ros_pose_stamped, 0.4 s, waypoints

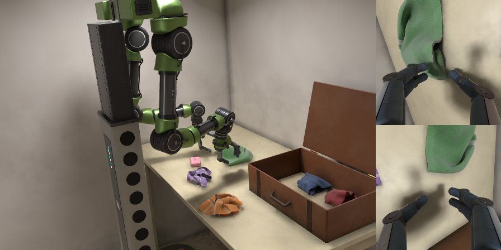R 379 -104 79, 48 15 -87, 88 -4 48, 40, tips 0 -29 146, 12 28 147, -12 28 147. L 406 129 56, 53 -22 -82, -75 33 -57, 40, tips 0 29 145, 12 -28 146, -12 -28 146. Base. Camera -469 -1557 815, 38 87 -31, 90 -43 -9
right_pose: {position: {x: 0.3789, y: -0.1038, z: 0.0792}, orientation: {x: 0.684, y: 0.682, z: 0.230, w: 0.119}}
right_gripper: {position: 0.0399}
right_thumb: {thumb_x: 0.0000, thumb_y: -0.0290, thumb_z: 0.1455}
right_index: {index_x: 0.0115, index_y: 0.0281, index_z: 0.1467}
right_middle: {middle_x: -0.0115, middle_y: 0.0280, middle_z: 0.1468}
left_pose: {position: {x: 0.4063, y: 0.1288, z: 0.0556}, orientation: {x: -0.525, y: 0.796, z: -0.248, w: 0.169}}
left_gripper: {position: 0.0401}
left_thumb: {thumb_x: 0.0000, thumb_y: 0.0292, thumb_z: 0.1453}
left_index: {index_x: 0.0115, index_y: -0.0278, index_z: 0.1462}
left_middle: {middle_x: -0.0115, middle_y: -0.0282, middle_z: 0.1461}
base: {forward: 0.0000, left: 0.0000, turn_left: 0.000}

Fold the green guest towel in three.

right_pose: {position: {x: 0.3741, y: -0.1045, z: 0.0766}, orientation: {x: 0.576, y: 0.776, z: 0.208, w: 0.152}}
right_gripper: {position: 0.0401}
right_thumb: {thumb_x: 0.0000, thumb_y: -0.0295, thumb_z: 0.1458}
right_index: {index_x: 0.0115, index_y: 0.0277, index_z: 0.1470}
right_middle: {middle_x: -0.0115, middle_y: 0.0276, middle_z: 0.1471}
left_pose: {position: {x: 0.4133, y: 0.1253, z: 0.0501}, orientation: {x: -0.523, y: 0.798, z: -0.250, w: 0.166}}
left_gripper: {position: 0.0404}
left_thumb: {thumb_x: 0.0000, thumb_y: 0.0295, thumb_z: 0.1453}
left_index: {index_x: 0.0115, index_y: -0.0279, index_z: 0.1461}
left_middle: {middle_x: -0.0115, middle_y: -0.0283, middle_z: 0.1461}
